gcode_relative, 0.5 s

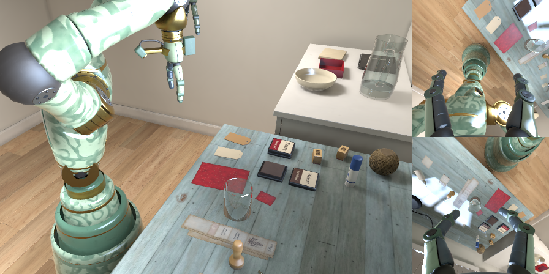R 228 -317 339, 0 0 -100, 3 100 0, 50, tips 0 -32 97, 0 29 97. L 354 -51 387, 0 0 -100, 0 -100 0, 83, tips 0 50 96, 0 -49 97. Camera 75 -867 596, 31 78 -54, 93 -37 0

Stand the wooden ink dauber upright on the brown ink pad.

T1 G91 G1 X19.9 Y-55.9 Z-92.2 A-0.1 B0.0 C-3.2 S9.6
T1 M100 (thumb) 0.0 22.3 -5.1
T1 M100 (index) 0.0 -31.4 -13.1
